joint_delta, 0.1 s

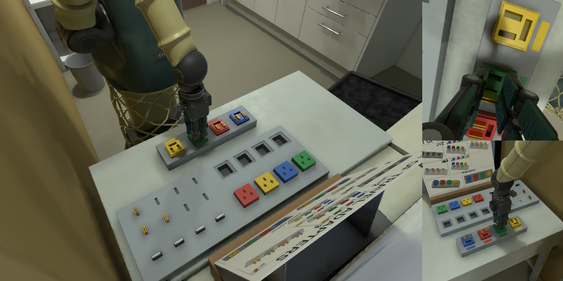R joints 157 -6 16 125 -2 -31 111, 567 -72 86, -1 -1 -100, -100 4 1, 21. Torso joints 442. Camera 1062 -315 705, -55 32 -77, 55 84 -4

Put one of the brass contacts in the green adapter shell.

R498499499500500503500479
